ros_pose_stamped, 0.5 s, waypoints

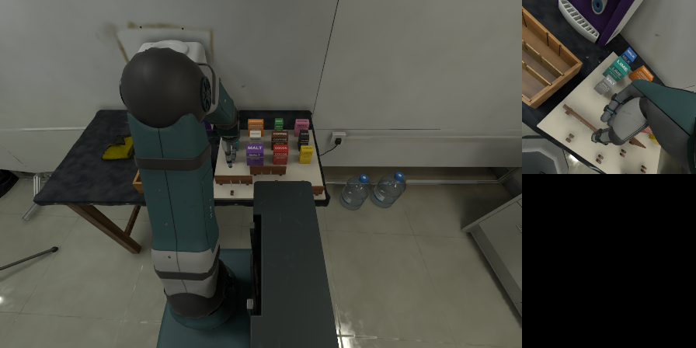R 52 -459 910, -1 30 -95, -1 -95 -30, 14, tips 15 11 125, 20 40 114, 5 41 112. Base. Head -90 52. Camera -60 98 1533, 0 -61 -79, -100 0 0
pose: {position: {x: 0.0520, y: -0.4586, z: 0.9101}, orientation: {x: -0.988, y: 0.005, z: 0.006, w: 0.153}}
gripper: {position: 0.0140}
thumb: {thumb_x: 0.0145, thumb_y: 0.0114, thumb_z: 0.1251}
index: {index_x: 0.0201, index_y: 0.0398, index_z: 0.1135}
middle: {middle_x: 0.0050, middle_y: 0.0411, middle_z: 0.1116}
base: {forward: 0.0000, left: 0.0000, turn_left: 0.000}
head: {pan: -1.570, tilt: 0.909}

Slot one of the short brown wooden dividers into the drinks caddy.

pose: {position: {x: 0.0524, y: -0.4568, z: 0.8118}, orientation: {x: -0.988, y: 0.007, z: 0.005, w: 0.157}}
thumb: {thumb_x: 0.0145, thumb_y: 0.0108, thumb_z: 0.1251}
index: {index_x: 0.0202, index_y: 0.0398, index_z: 0.1139}
middle: {middle_x: 0.0049, middle_y: 0.0414, middle_z: 0.1118}
base: {forward: -0.0002, left: 0.0000, turn_left: 0.000}
head: {pan: -1.567, tilt: 0.909}
